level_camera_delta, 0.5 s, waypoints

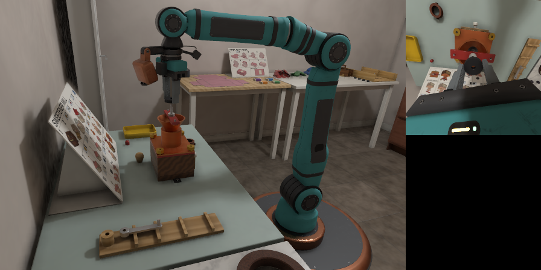R -92 244 869, 0 100 0, 62 0 -78, 40. Base. Camera 506, 2 39 92, 100 -4 0

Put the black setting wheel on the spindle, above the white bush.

R500510502500500500490 B500500500
